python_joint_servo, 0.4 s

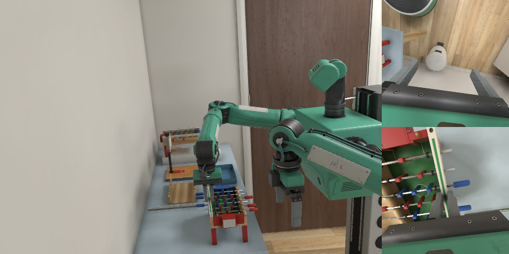R joints 102 15 -101 93 -79 82 -11, 566 16 899, 0 0 -100, 100 -6 0, 11. L joints 157 80 -129 120 113 -109 40, 395 436 1071, 0 0 -100, 0 100 0, 110. Torso joints 523. Base. Camera 665 1196 1550, -4 -96 -28, -99 7 -9
right.servo_j([1.775, 0.267, -1.760, 1.625, -1.387, 1.427, -0.184])
right.gripper.move(0.011)
left.servo_j([2.745, 1.404, -2.250, 2.093, 1.967, -1.903, 0.693])
left.gripper.move(0.110)
torso.move(0.523)
base.move(0.000, 0.000, 0.000)

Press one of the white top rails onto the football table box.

right.servo_j([1.775, 0.266, -1.760, 1.622, -1.386, 1.428, -0.186])
right.gripper.move(0.022)
left.servo_j([2.745, 1.405, -2.250, 2.094, 1.967, -1.904, 0.694])
